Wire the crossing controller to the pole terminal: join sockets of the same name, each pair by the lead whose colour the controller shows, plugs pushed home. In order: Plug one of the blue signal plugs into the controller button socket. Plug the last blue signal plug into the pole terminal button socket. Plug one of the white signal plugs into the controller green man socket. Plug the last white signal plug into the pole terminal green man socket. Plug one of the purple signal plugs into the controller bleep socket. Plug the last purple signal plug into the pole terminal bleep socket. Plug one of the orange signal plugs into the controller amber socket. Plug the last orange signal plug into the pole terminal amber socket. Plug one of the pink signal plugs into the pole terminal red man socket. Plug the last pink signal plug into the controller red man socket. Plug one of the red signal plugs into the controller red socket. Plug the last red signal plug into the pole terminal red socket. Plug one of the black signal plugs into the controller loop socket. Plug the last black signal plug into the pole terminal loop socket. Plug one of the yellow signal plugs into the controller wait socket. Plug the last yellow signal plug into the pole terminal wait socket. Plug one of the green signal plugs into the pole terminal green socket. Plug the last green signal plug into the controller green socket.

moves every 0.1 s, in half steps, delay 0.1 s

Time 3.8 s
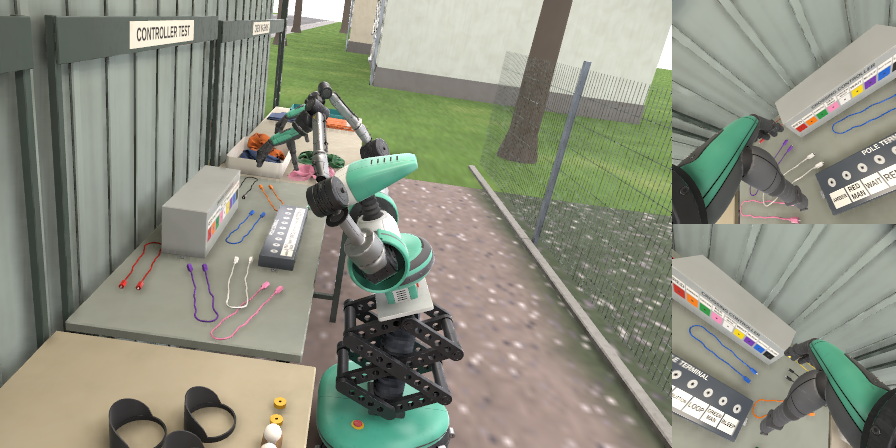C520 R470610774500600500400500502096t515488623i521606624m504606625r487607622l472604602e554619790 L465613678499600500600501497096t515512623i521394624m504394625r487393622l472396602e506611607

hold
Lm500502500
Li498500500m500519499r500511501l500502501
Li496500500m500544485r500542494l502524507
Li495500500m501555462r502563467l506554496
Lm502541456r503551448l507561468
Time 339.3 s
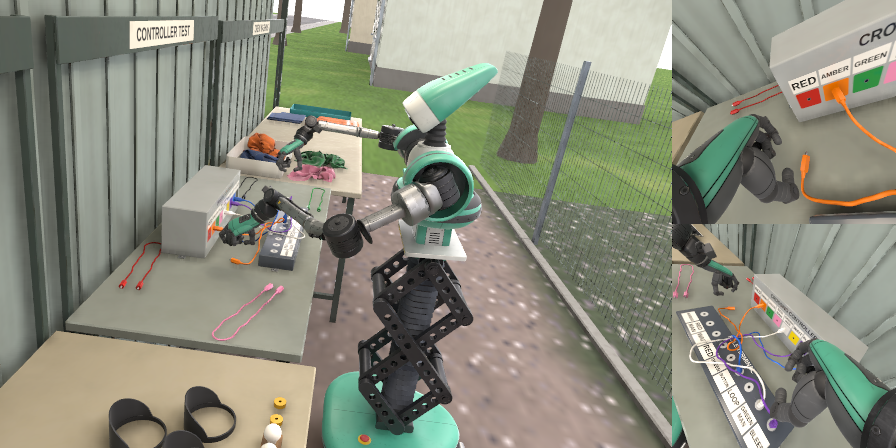C520 R471644767514596474412500453016t517525607i517568608m506544575r490541566l479539560e568601787 L439677659495598521598501521021t517479606i517428608m507456575r490460566l479461559e519630586

L506468492t500498500i500505500
L504484494
Lt499500500
Lt500493498i501509497m500500497r500500498l500500498
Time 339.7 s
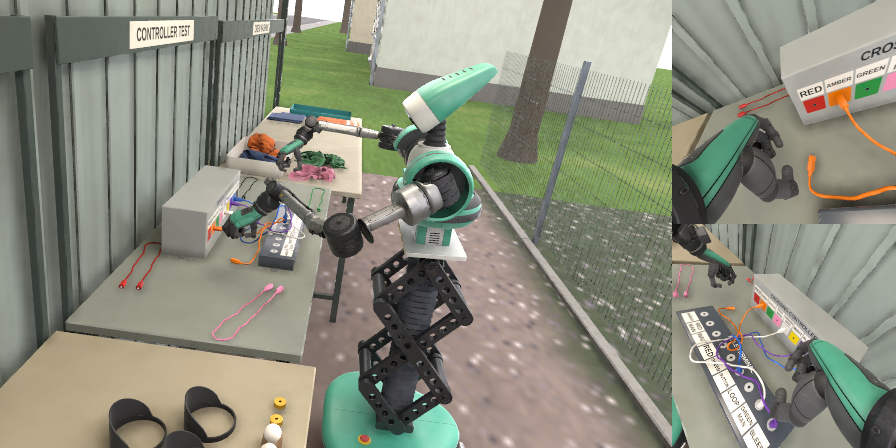C520 R471644767514596474412500453016t517525607i517568608m506544575r490541566l479539560e568601787 L440673658495598521598501521017t517477606i517432608m507456575r490460566l479461559e519629584

Lt501497500i500500501m499500500r499500500l500500501
Lt501495499i501504499m500500499r500500499l500500499
Lt500501501i499495501m500500501r500500501l500500501
hold
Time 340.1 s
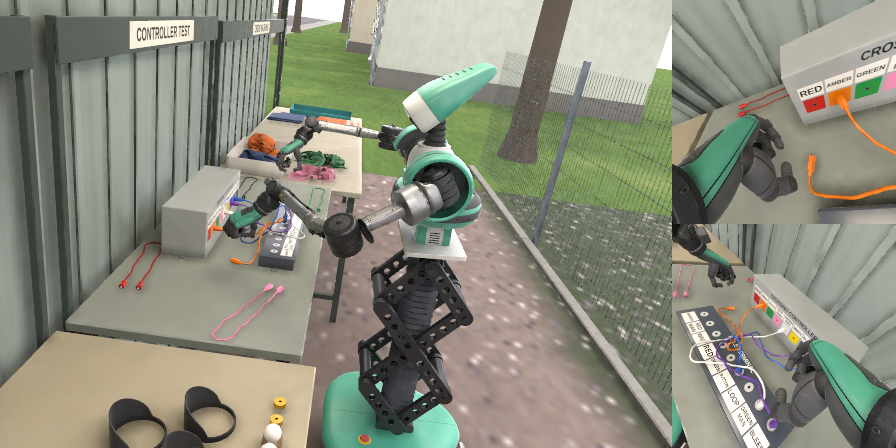C520 R471644767514596474412500453016t517525607i517568608m506544575r490541566l479539560e568601787 L440673658495598520598500521010t517472606i518436607m506456573r490460565l479461559e519629584

L500498502500496500500t500502501
L500496504500488500500
L500494504502476502500
L500496506502464502500
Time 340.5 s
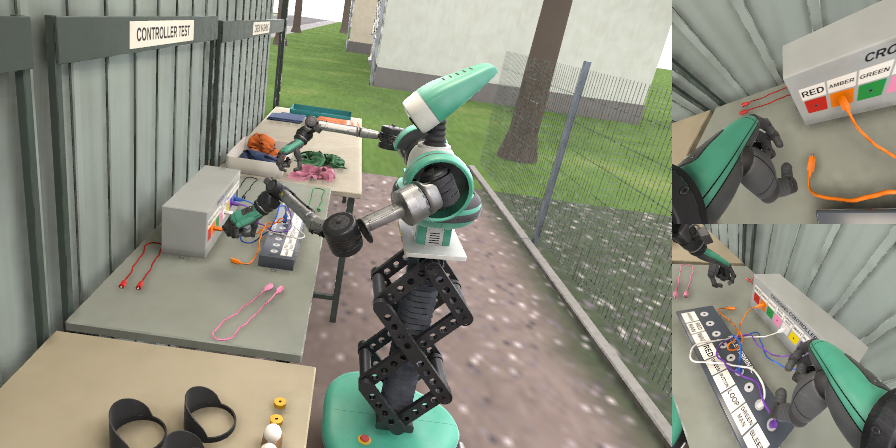C520 R471644767514596474412500453016t517525607i517568608m506544575r490541566l479539560e568601787 L440673658494598520596500526014t517473607i517432607m506456574r490460566l478461560e519629585

L502500510502454502500
L503502516502450502500e490502554
L501506516502448504500e490500560
L499508516502446504500
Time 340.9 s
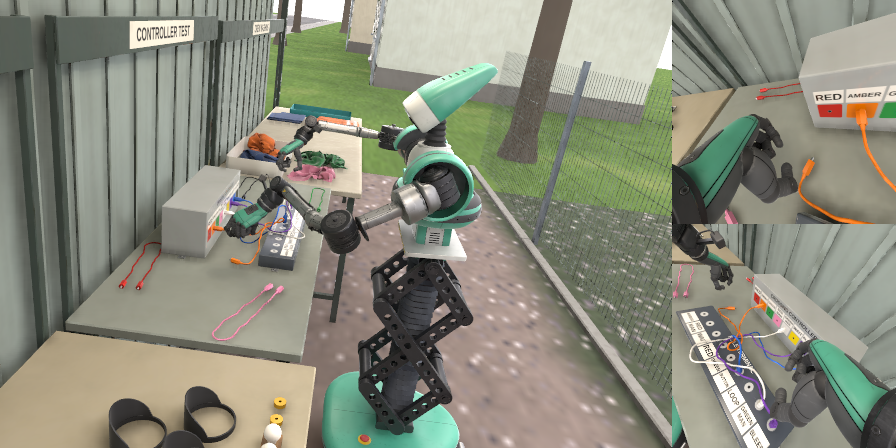C520 R471644767514596474412500453016t517525607i517568608m506544575r490541566l479539560e568601787 L440673661486597519583501556014t517473607i517432607m506456574r490460566l478461560e518630593

L501518516502446502500
L501524516502446502500
L501534514502446502500
L503542514502450502500e503490576
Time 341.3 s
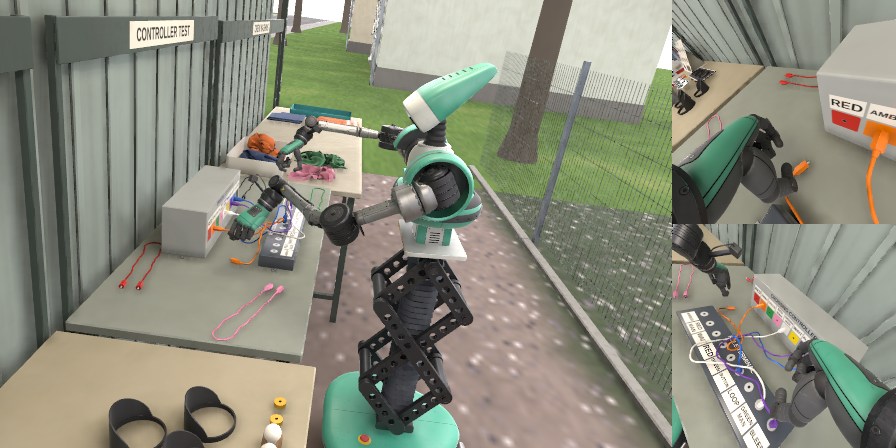C520 R471644767514596474412500453016t517525607i517568608m506544575r490541566l479539560e568601787 L440677664478596514555500584014t517473607i517432607m506456574r490460566l478461560e517631608

L502560510500466502500e500486558
L500570504500482502500e502488542
L500560500e503492526
L502538500e501492514
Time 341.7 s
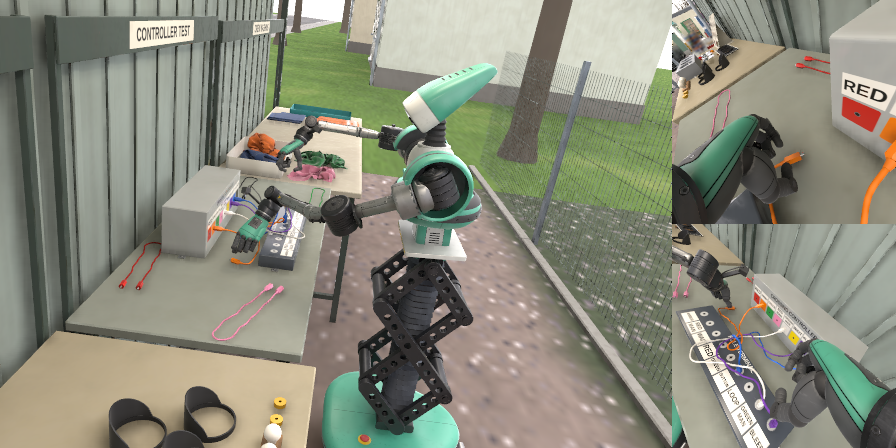C520 R471644768514596474412500453016t517525607i517568608m506544575r490541566l479539560e568601787 L440690665474596510535500594014t517473607i517432607m506456574r490460566l478461560e518629621

L502520500e498496506
Le498500502
hold
hold
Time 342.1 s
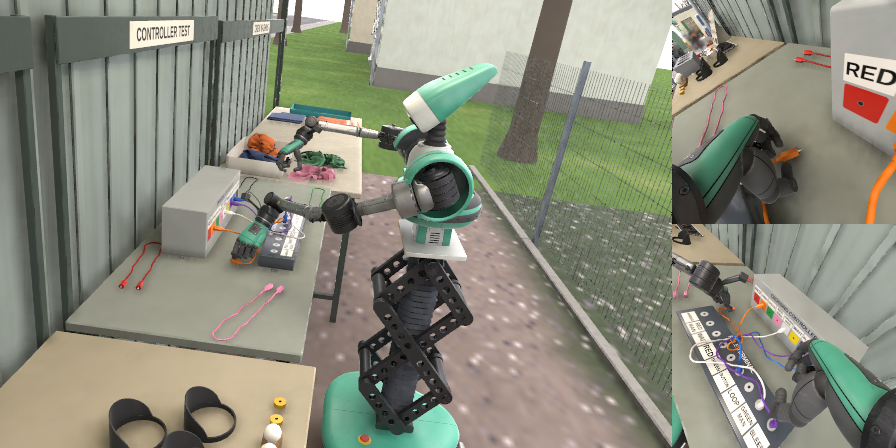C520 R471644767514596474412500453016t517525607i517568608m506544575r490541566l479539560e568601787 L440693665474596510536500593014t517473607i517432607m506456574r490460566l478461560e518628623

hold
L500500498
L498502496500502500500
L494506494500504500500
L494508494500504500500e494492496
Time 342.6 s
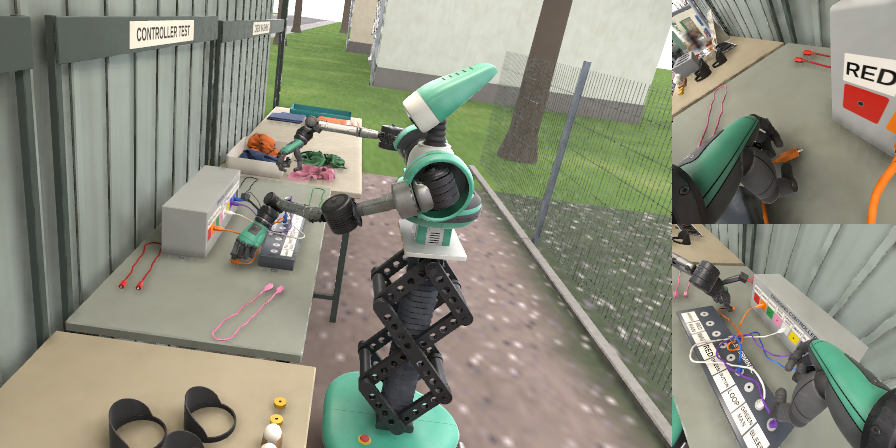C520 R471644767514596474412500453016t517525607i517568608m506544575r490541566l479539560e568601787 L439694665474596510537500593014t517473607i517432607m506456574r490460566l478461560e518628622

L494508494500504500500
L494506494
L496508496500502500500
L498510498
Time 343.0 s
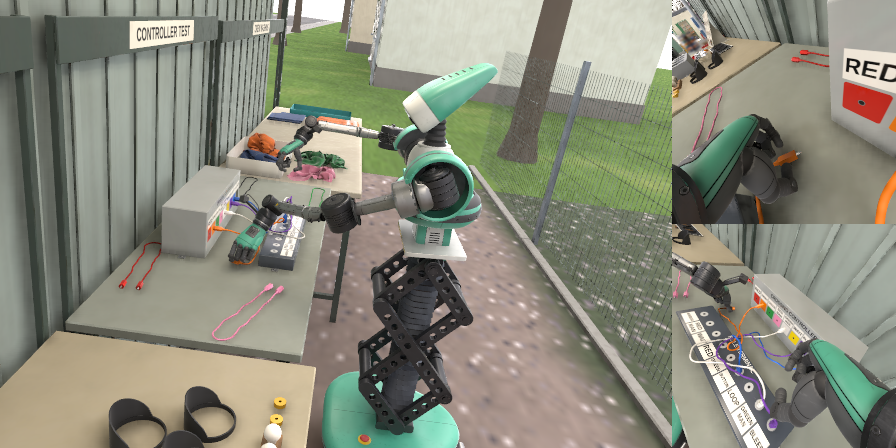C520 R471644767514596474412500453016t517525607i517568608m506544575r490541566l479539560e568601787 L438696663474596511539500592014t517473607i517432607m506456574r490460566l478461560e517627622

L500512500500502500500
L500512498
L500510500
L500510500
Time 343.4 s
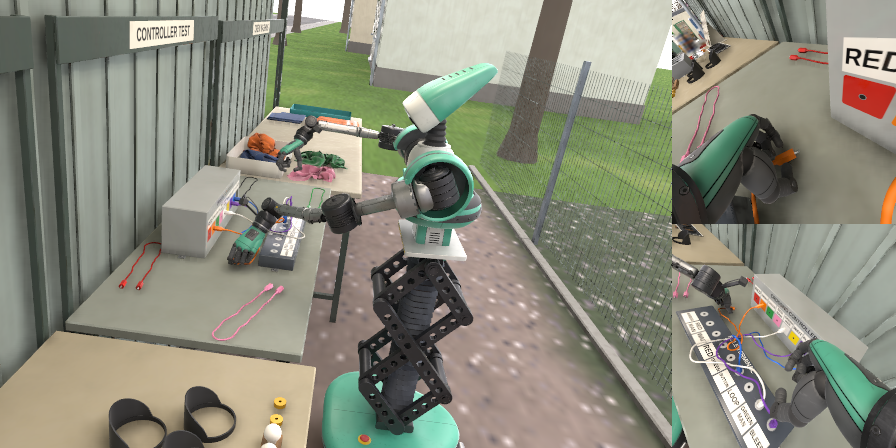C520 R471644767514596474412500453016t517525607i517568608m506544575r490541566l479539560e568601787 L438698663474596511540500592014t517473607i517432607m506456574r490460566l478461560e518628623

L500510500
L500512500
L502512500
L500498500
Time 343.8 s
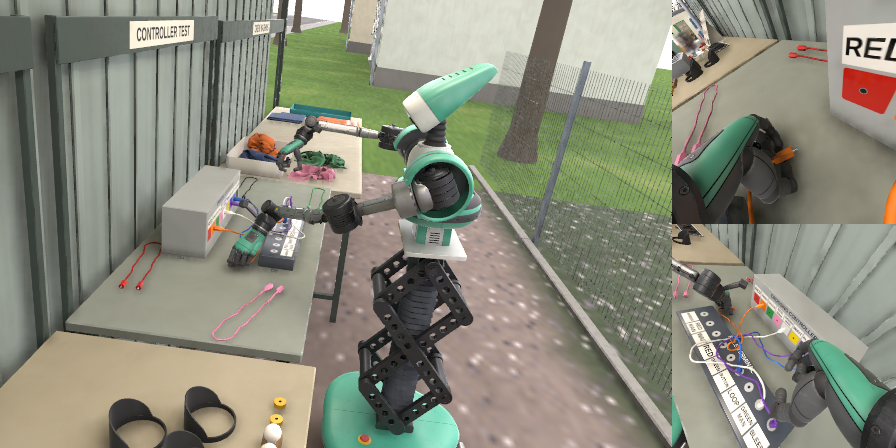C520 R471644767514596474412500453016t517525607i517568608m506544575r490541566l479539560e568601787 L438700663474596511540500592014t517473606i517432607m506456574r490460566l478461560e518629624

L500498498m500500501
hold
hold
hold
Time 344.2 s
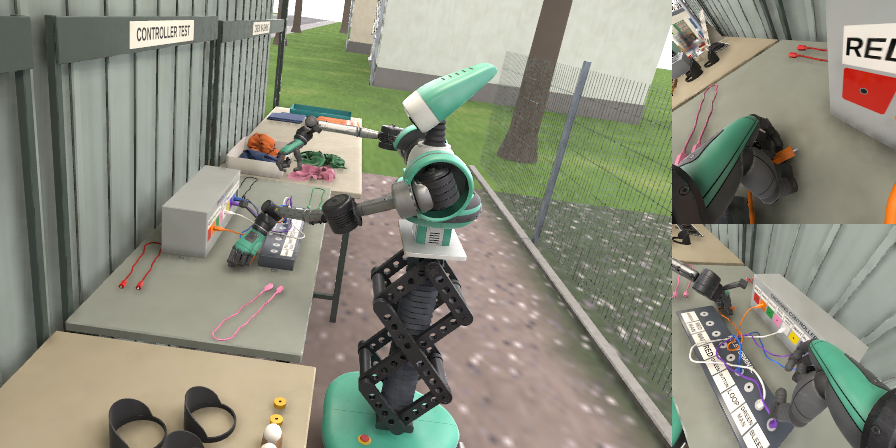C520 R471644767514596474412500453016t517525607i517568608m506544575r490541566l479539560e568601787 L438700663474596511540500592014t517474606i517432607m506456574r490460566l478461560e518629624

hold
Lt500499500
Lt500495500i500505500
hold
hold
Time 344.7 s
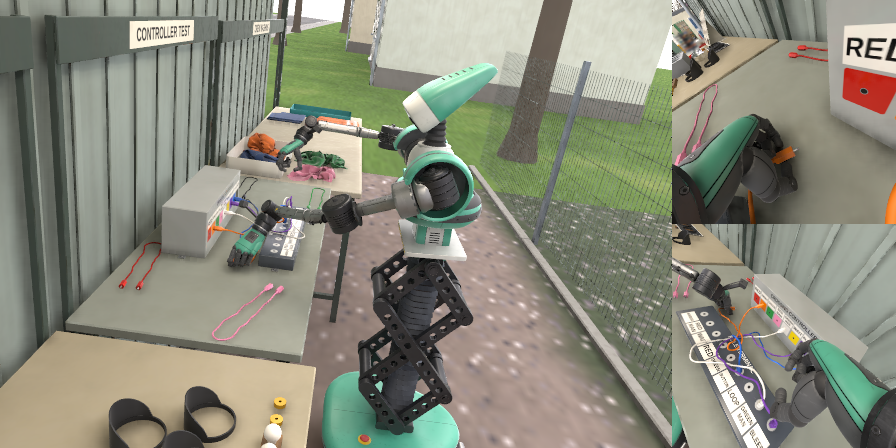C520 R471644767514596474412500453016t517525607i517568608m506544575r490541566l479539560e568601787 L438700663474596511540500592011t517471606i517434608m506456575r490460566l478461560e518629624

Li501505500
Lt500499500i501505500
Lt500498500i501505500
Lt500497498i500504498m500500499
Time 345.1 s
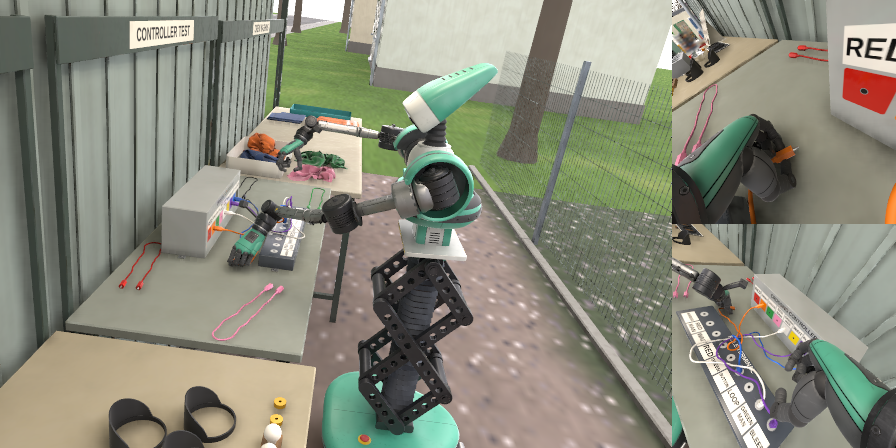C520 R471644767514596474412500453016t517525607i517568608m506544575r490541566l479539560e568601787 L438700663474596511540500592006t517469607i518439608m506456575r490460566l478461560e518629624

Lt501487493i502513492m500500497r500500498l500499498
Lt503478487i504520486r500500497l501500497
Lt503478487i505521485m500500497l501499497
Lt503477487i505522485m500500497r500500497l501499498
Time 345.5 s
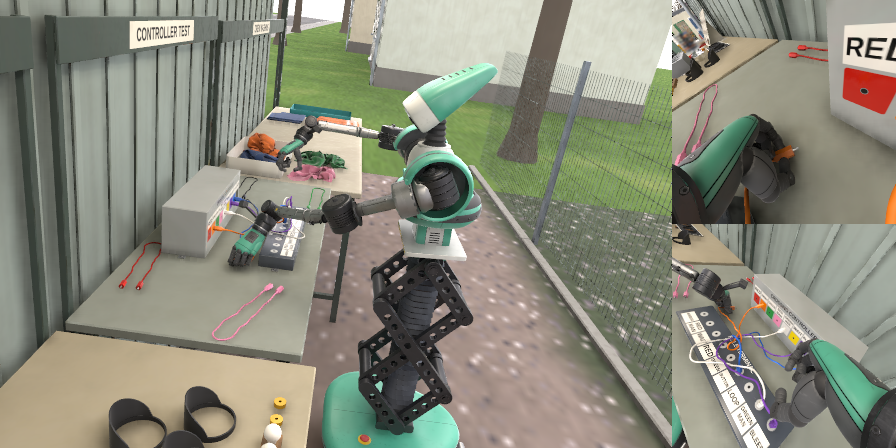C520 R471644767514596474412500453016t517525607i517568608m506544575r490541566l479539560e568601787 L438700663474596511540500592001t518465604i519442607m507456571r490460563l479461557e518629624

Lm500500497r500500497l501500498
Li505523484m500500497l500500498
L500500500m500500497r500500497l500500498
hold
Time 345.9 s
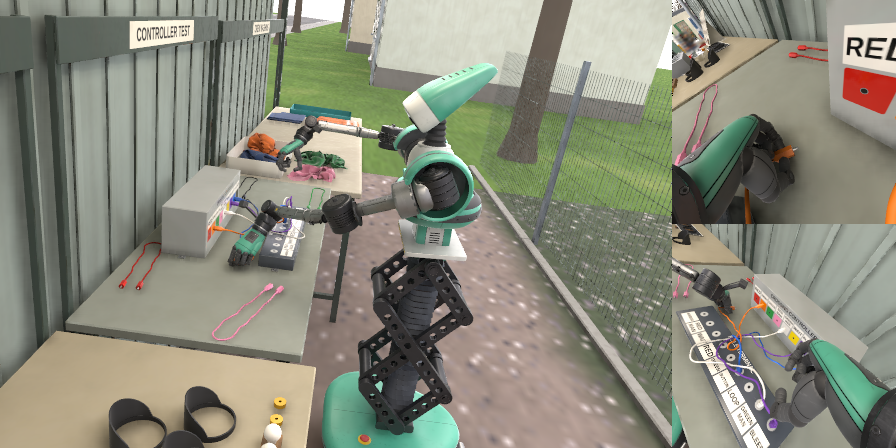C520 R471644767514596474412500453016t517525607i517568608m506544575r490541566l479539560e568601787 L438700663474596511540500592001t517465605i519442607m507456567r490460560l479460554e518629624

Lm500500497r500499497l500499498
hold
Lm500500497l500499498
Lm500499498r499499499
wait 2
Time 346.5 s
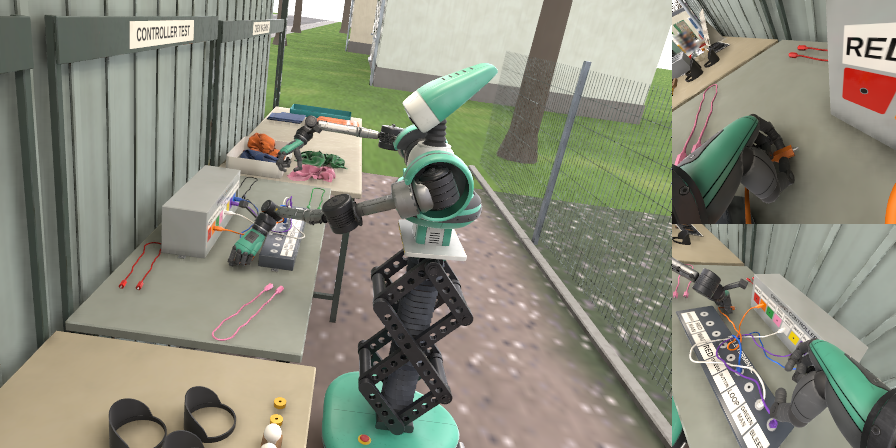C520 R471644767514596474412500453016t517525607i517568608m506544575r490541566l479539560e568601787 L438700663474596511540500592001t517465605i519441607m507455563r490458557l478459552e518629624

Lt504478486i505523483r500499499
Le510516502
Le516524505
Le518526507
Le516522509
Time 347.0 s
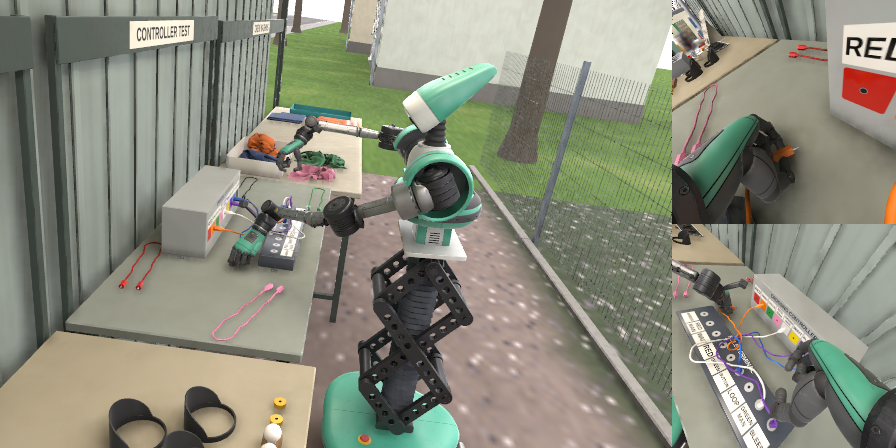C520 R471644767514596474412500453016t517525607i517568608m506544575r490541566l479539560e568601787 L438700663475596511540500592001t518465605i519441607m507455563r490458556l478459551e520631624

Le518522509
L500498500e518520511
Le517516513
L500500498
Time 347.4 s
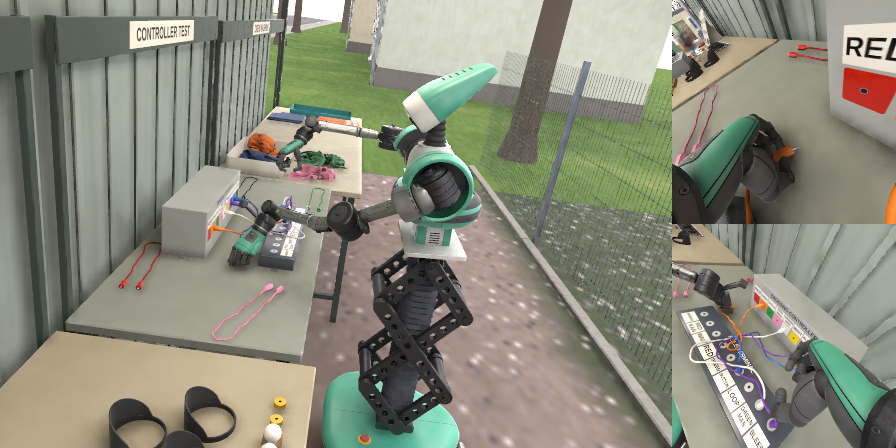C520 R471644767514596474412500453016t517525607i517568608m506544575r490541566l479539560e568601787 L438700663475596511540500592001t518465605i519441607m507455563r490458556l478459551e523636626

hold
hold
hold
L500486500
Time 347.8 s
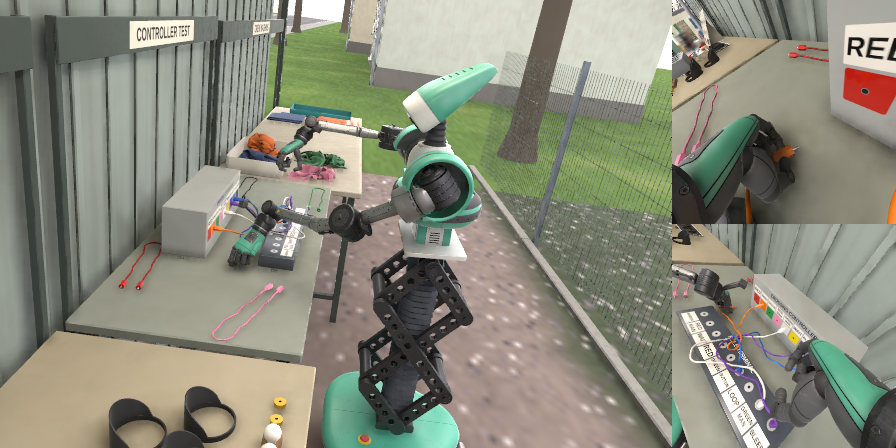C520 R471644767514596474412500453016t517525607i517568608m506544575r490541566l479539560e568601787 L438700663474596511540500592001t518465605i519441607m507455563r490458556l478459551e525637627

L500468500e491496482
L500446502492506502500e483490471
L502432504482516505500e477482465
L506432506470526505500e477476465
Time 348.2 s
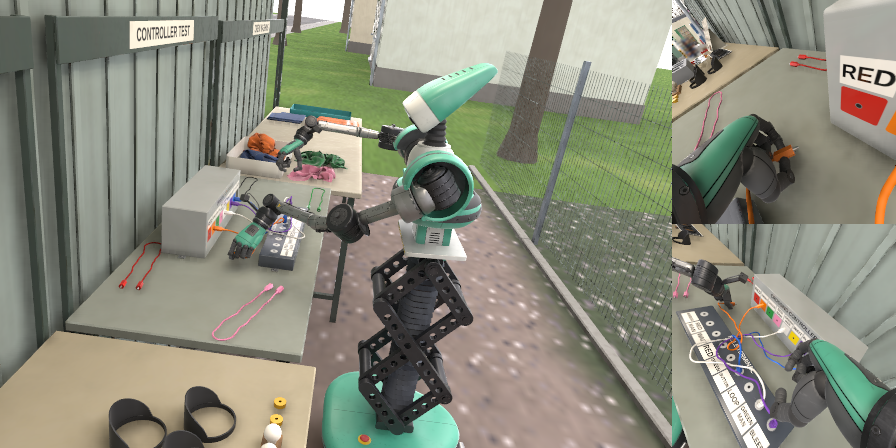C520 R471644767514596474412500453016t517525607i517568608m506544575r490541566l479539560e568601787 L438692663473596508542504590001t518465605i519441607m507455563r490458556l478459551e523636624

L506436506464534507500e477474469
L508448506460536508500e485486475
L508456506460536508500
L510460506460536508500
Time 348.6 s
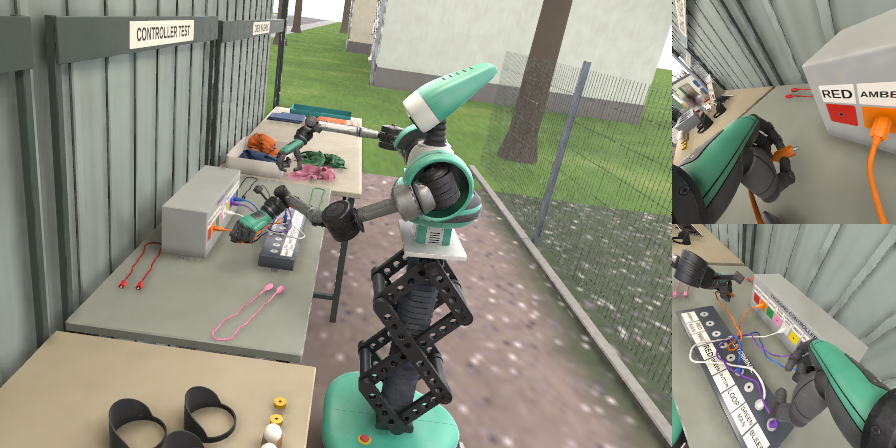C520 R471645767514596474412500453016t517525607i517568608m506544575r490541566l479539560e568601787 L439679664467594487563532571001t518465605i519442607m507455563r490458556l478459551e518632616

L512460508460538508500
L514466505458538508500
L514468507458536508500
L516470507460536508500t503476484i505524483
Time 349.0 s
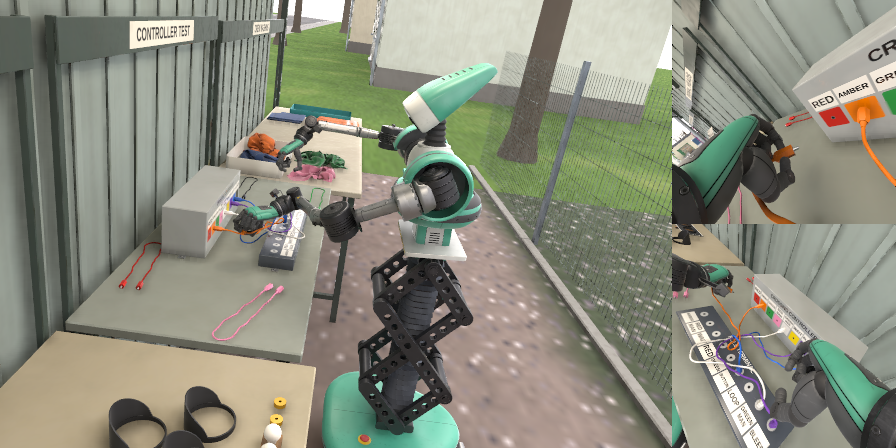C520 R471644767514596474412500453016t517525607i517568608m506544575r490541566l479539560e568601787 L441672665457586473575551543001t518465605i519442607m507455563r490458556l478459551e517630612

L516470507460536510500e487478467
L518474505460538510500e487474465
L518476505460538508500
L518478505460536508500
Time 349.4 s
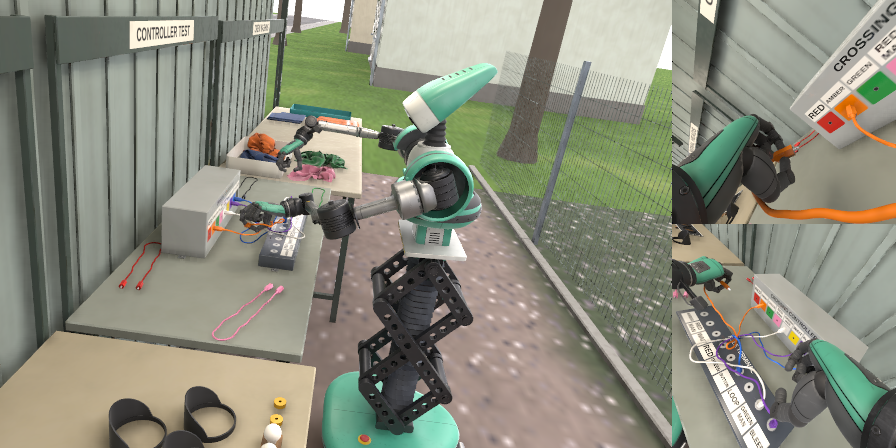C520 R471644768514596474412500453016t517525607i517568608m506544575r490541566l479539560e568601787 L444666666443573462578563505001t518465606i519442607m507455563r490458556l478459551e514626605

L520480507460536508500
L520482505460536508500
L520484505460538508500e489464466
L520486505460538508500e491460466
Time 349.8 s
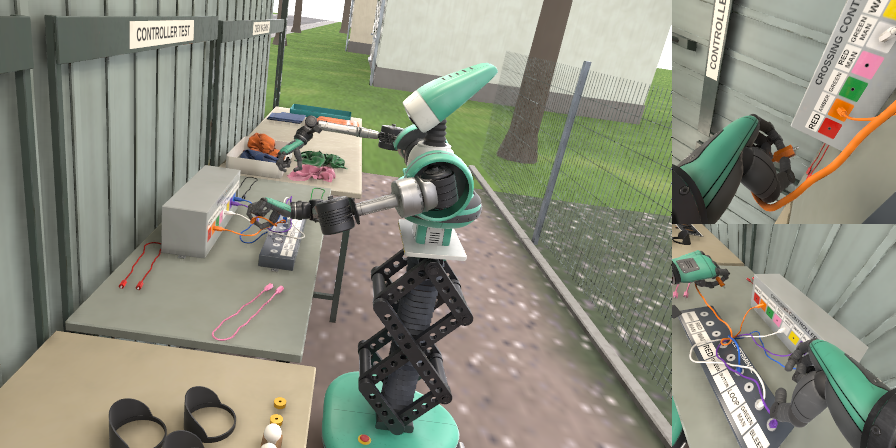C520 R471644768514596474412500453016t517525607i517568608m506544575r490541566l479539560e568601787 L448661667429558460570563467001t518465606i519442607m507455563r490458556l478459551e512621598

L520486503460536508500e493460468
L520486503460536508500e495460468
L520490505460536508500e495458468
L520490503460538508500e497456470
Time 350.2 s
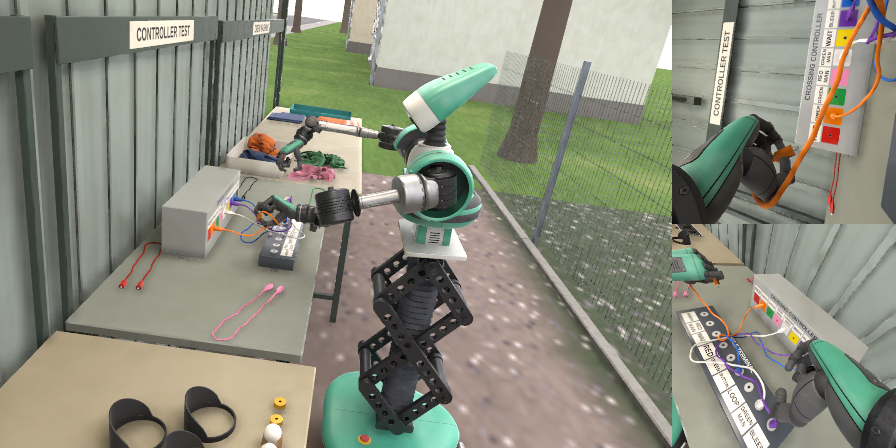C520 R471644768514596474412500453016t517525607i517568608m506544575r490541566l479539560e568601787 L452658668416542466553552433001t518465606i519442608m507455563r490458556l478459551e511613592

L520492503460538508500e499454468
L520492501460538508500e501452472
L520494501460536508500e501450474
L522494503460536508500e505456470
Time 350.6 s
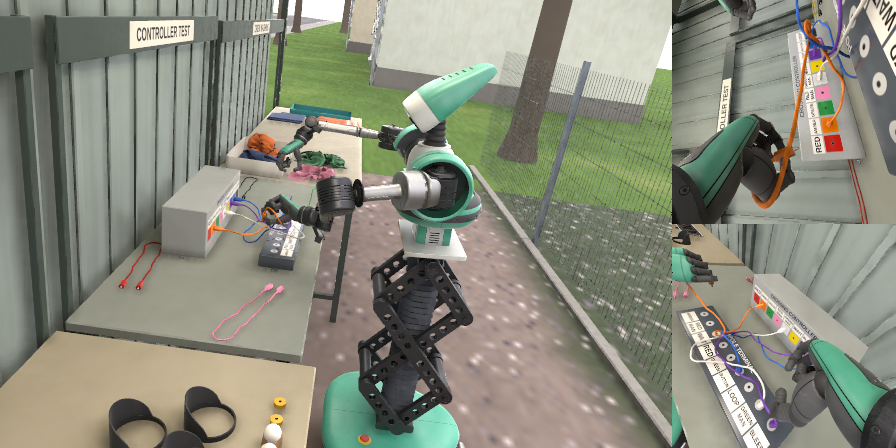C520 R471644768514596474412500453016t517525607i517568608m506544575r490541566l479539560e568601787 L456656669406528479529531409001t518465606i519442608m507455563r490458556l478459551e510603586

L526498505462536507500e509474468
L542506510472528505500e509498474
L555520514484516503500e507528484
L540528510492508500500e506538496
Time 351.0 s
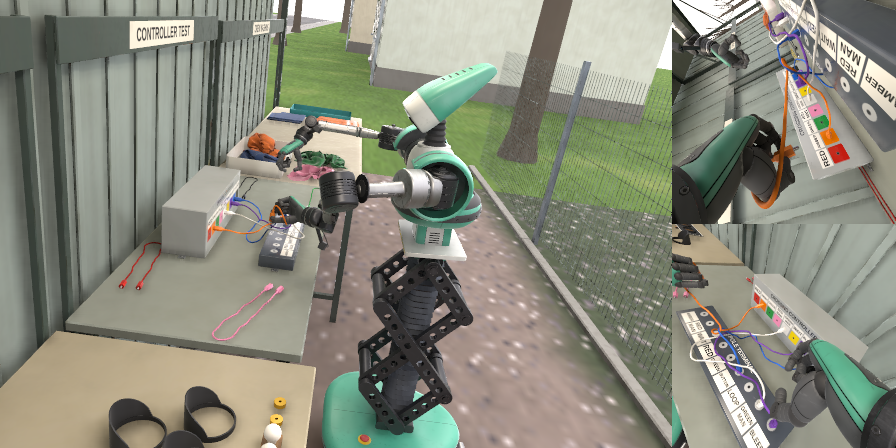C520 R471644767514596474412500453016t517525607i517568608m506544575r490541566l479539560e568601787 L463657672402521494508509401001t518465606i519442608m507455563r490458556l478459551e512598580

L516528505e502526502
L502518502500500500500
L500508500
hold
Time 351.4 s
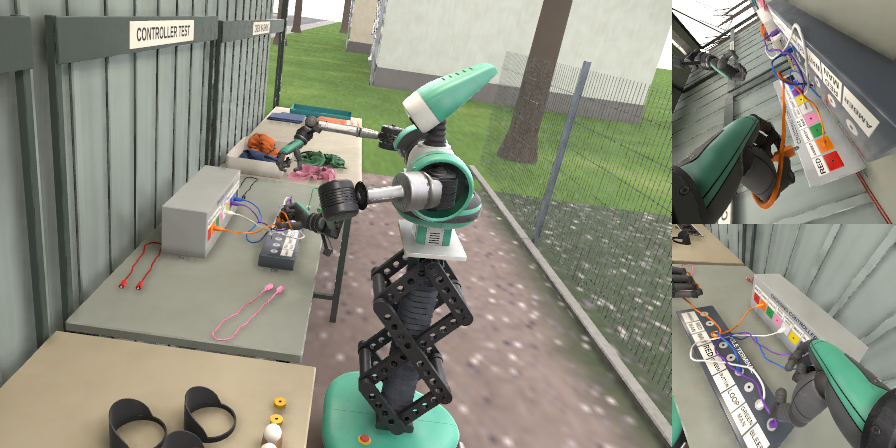C520 R471644767514596474412500453016t517525607i517568608m506544575r490541566l479539560e568601787 L467662673402520496506507400001t518465606i519442608m507455563r490458556l478459551e512604580

hold
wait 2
L500508498500502498500
L498520498500502496500
L498534498498502494500
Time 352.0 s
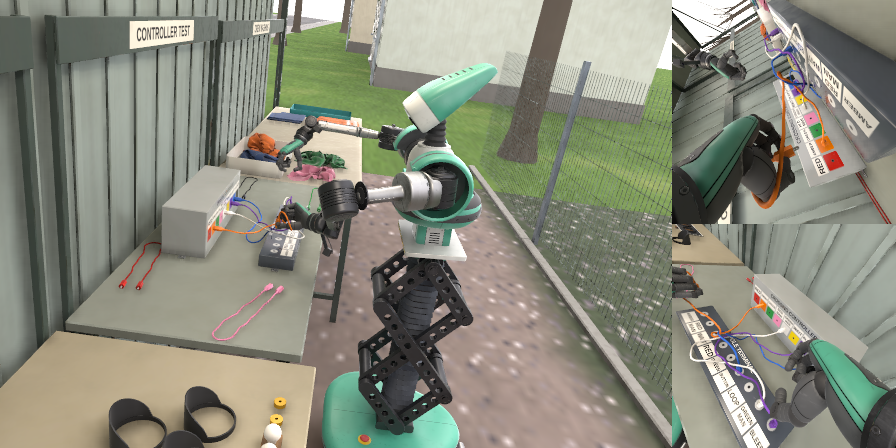C520 R471644768514596474412500453016t517525607i517568608m506544575r490541566l479539560e568601787 L466662673402521496506507400001t518465606i519442608m507455563r490458556l478459551e512604580

L498542498498502494500
L498548498500502494500
L496548496500502492500e510536494
L498540496e510532494
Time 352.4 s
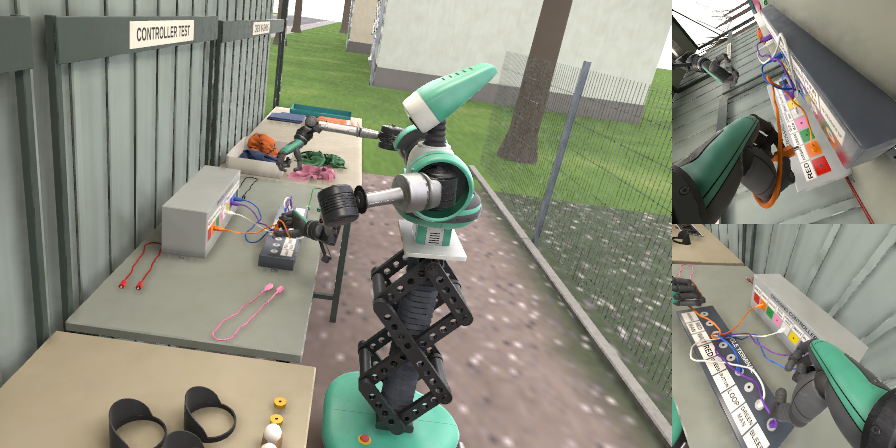C520 R471644767514596474412500453016t517525607i517568608m506544575r490541566l479539560e568601787 L466671673403525497505506400001t518465606i519442608m507455563r490458556l478459551e513608581

L498530496498502496500e506520498
L500522500
L500518500
L500510500
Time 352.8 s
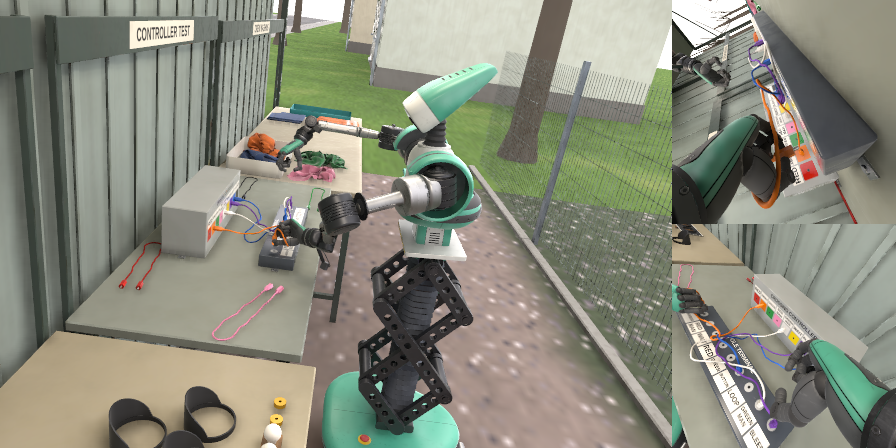C520 R471644767514596474412500453016t517525607i517568608m506544575r490541566l479539560e568601787 L465678672404528497504505400001t518465606i519442608m507455563r490458556l478459551e514614581

hold
hold
hold
L502504500502500500500
L502510500504500502500
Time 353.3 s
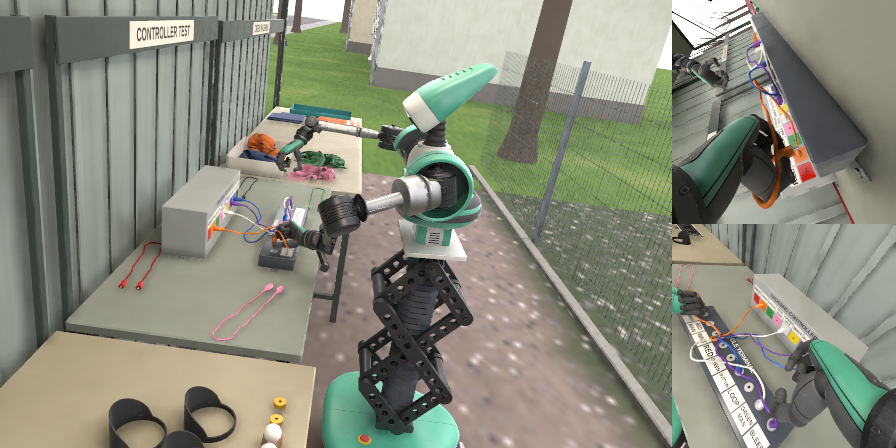C520 R471644767514596474412500453016t517525607i517568608m506544575r490541566l479539560e568601787 L465679672404528497504505400001t518465606i519442608m507455563r490458556l478459551e514614581

L502512498
L500510498
L500510498
L502512500
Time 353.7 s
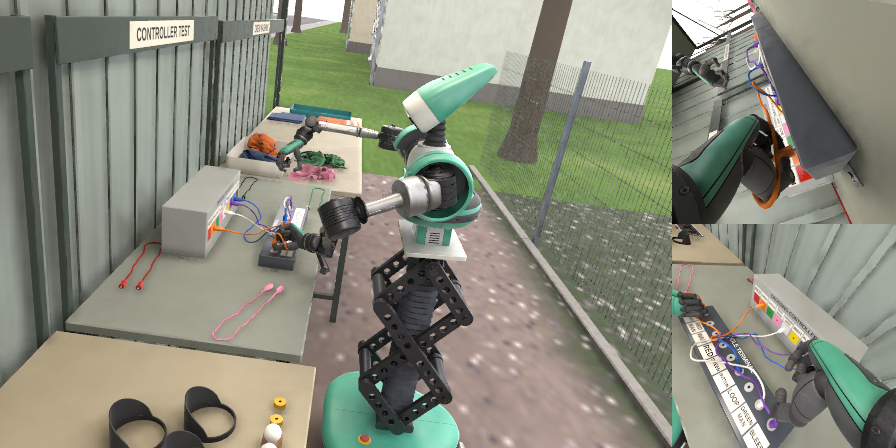C520 R471644768514596474412500453016t517525607i517568608m506544575r490541566l479539560e568601787 L465681672404527498504507400001t518465606i519442608m507455563r490458556l478459551e515616581

L504514498500500500500
L502518494
L502524492
L502528492
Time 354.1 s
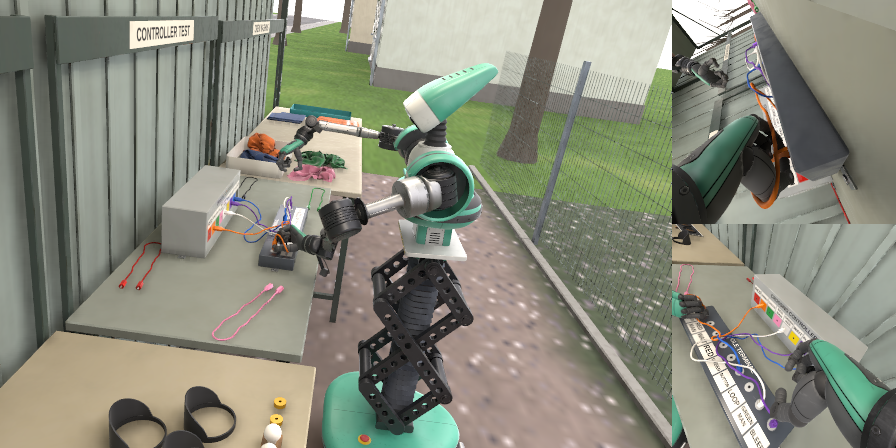C520 R471644768514596474412500453016t517525607i517568608m506544575r490541566l479539560e568601787 L466683672404527498504507400001t517464605i518442608m507455563r490458556l478459551e515618582

L502530492
L502532490
hold
hold
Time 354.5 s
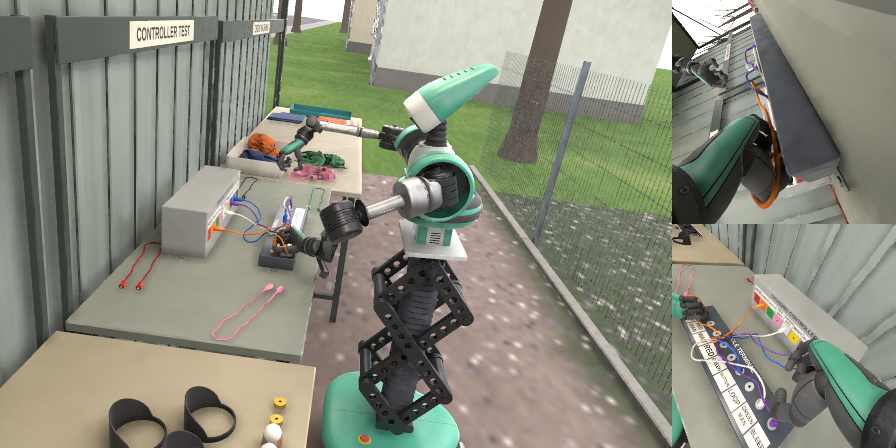C520 R472644768513596474412500453016t517525607i517568608m506544575r490541566l479539560e568601787 L466685672404526498504508400001t515464605i518441608m507455563r490458556l478459551e515619582

L500522488
hold
L500520490t506477485r500499500
L500506494t505484491i504519488m500501502r500500502l500500501
L502494500t503497498i501505496m500500506r500501504l501503503
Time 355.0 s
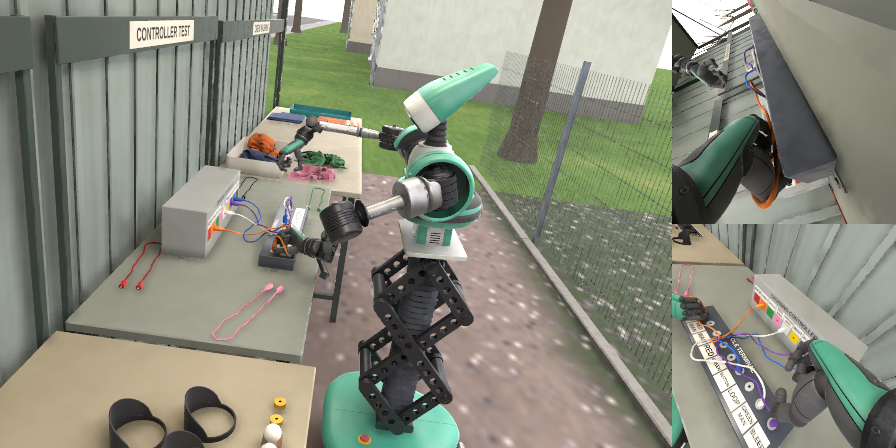C520 R471644768514596474412500453016t517525607i517568608m506544575r490541566l479539560e568601787 L466685672404527498504507400001t516464605i518441608m507455563r490457557l478459552e515619582

L500494500t502507501i499494500m500501510r500501506l500501504
Lt501508502i499492500m500501509r500501504l500501504
Lt501509502i499493500
Lr500500502
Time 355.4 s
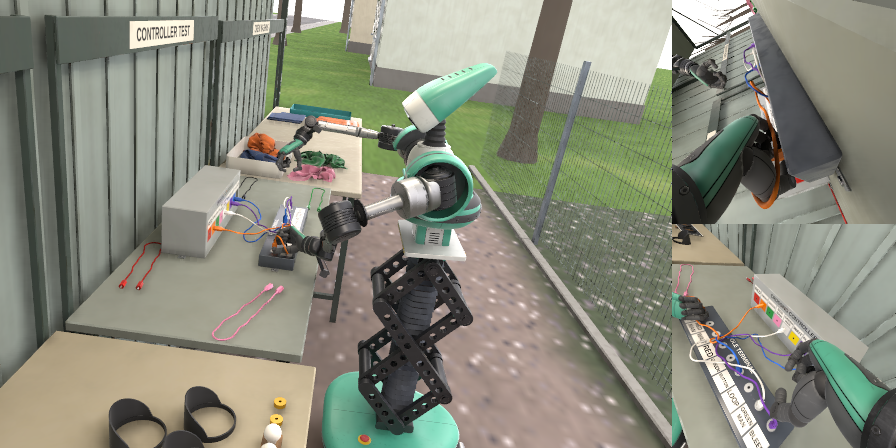C520 R471644767514596474412500453016t517525607i517568608m506544575r490541566l479539560e567601786 L466684672404527497505507400009t517470607i517435608m507457573r490459562l478460556e515619581

Lt500504500i500499500r500500502l501500502
Li500501500r500500502
Lt500497498i501502499r500501502l501500502
Lt500493498i501505498m500500497r500501499l500500499
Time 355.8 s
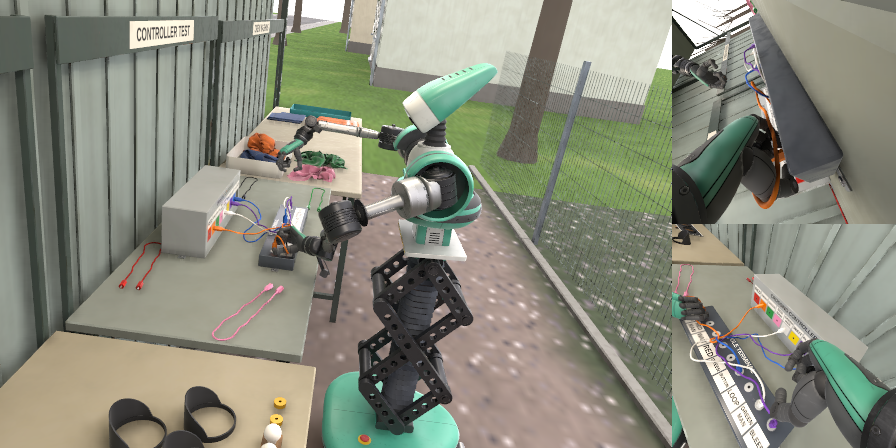C520 R471644768514596474412500453016t517525607i517568608m506544575r490541566l479539560e568601787 L466684672404527497504507400015t518475607i517433608m507457574r490459564l479461558e515619581

L504500500r500500497l500500497
L512498500m500500497
L524494497i500501500m500500497r500500497l501499498
L540490494i500500501m500500497r500500497l501499498
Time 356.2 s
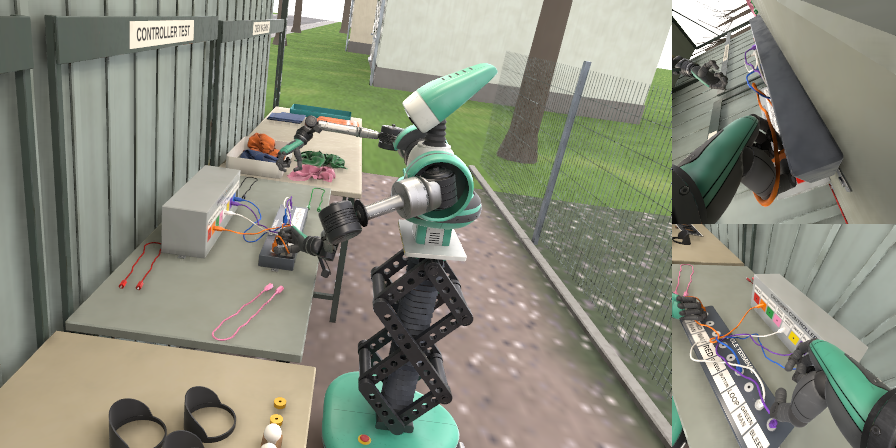C520 R471644768514596474412500453016t517525607i517568608m506544575r490541566l479539560e568601787 L468684672404527498504507400005t518468605i518438606m507457571r490459562l479460556e515619581

L556488492t500501501m500500497l500499498
L564486487t500501501i500501501m500499498r500499499
L565486485t500501501e507502484
L557488484l500500501e506500488
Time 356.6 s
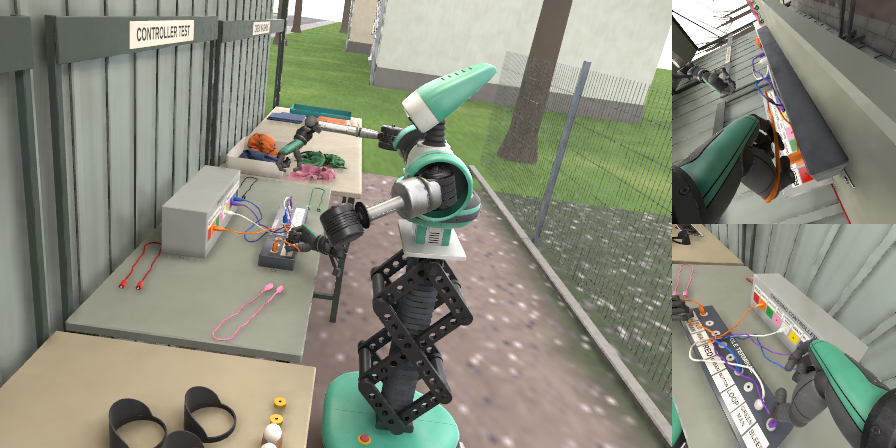C520 R470645768514595474411500453016t517525607i517568608m506544575r490541566l479539560e568601787 L478680671404527498504506400000t519461604i518438607m507456567r490459559l478459553e517619578

L549492484i500501500m500500501r500500501
L541496484m500500502r500500502l501501502
Lr500501502
Lm500500502r500501502l500501502
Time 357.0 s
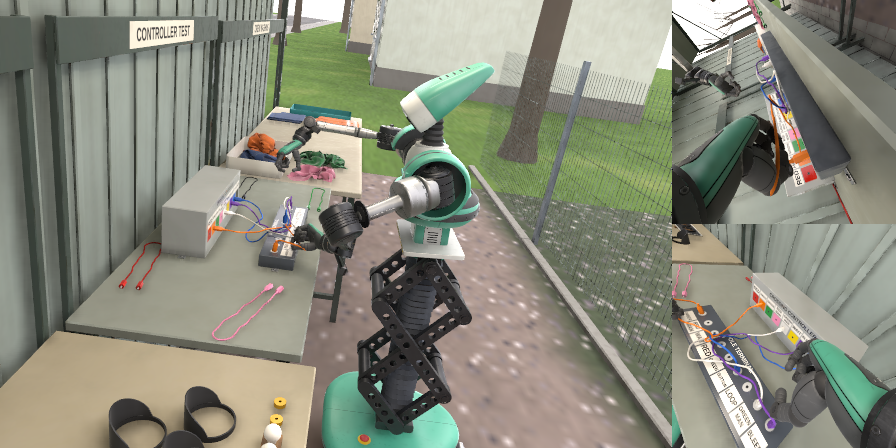C520 R470645768514595474411500453016t517525607i517568608m506544575r490541566l479539560e568601787 L481679671404528498503506400000t519456603i518439607m507456568r490459561l479460555e517619577

Lm500501502r500500502
L530502491m500501502l500500502
L524500497m500500502
L518500503r500500501
L511498514
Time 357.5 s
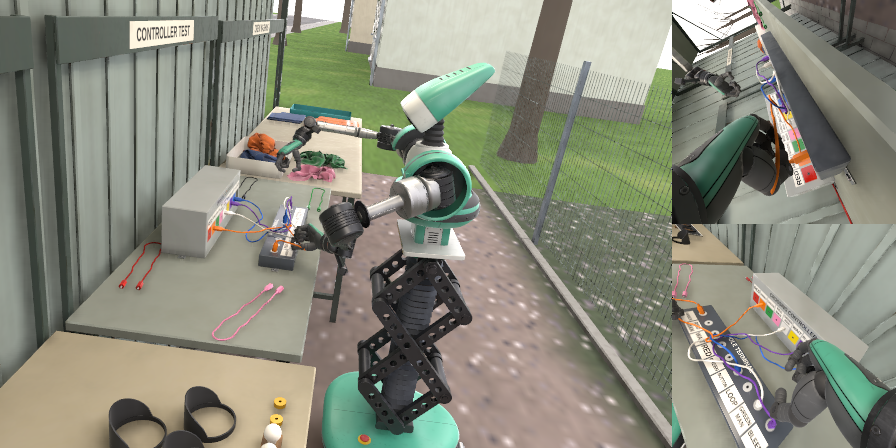C520 R470645768514595474412500453016t517525607i517568608m506544575r490541566l479539560e568601787 L481679671404528499503506400000t519456603i518439607m507457571r490459563l479461557e517619577

L501498524
L497496532m500500501
L497494538t499510502i499497501m500500502r500500502l500500502e489508538
L500494542t499512502i499495501e490506540
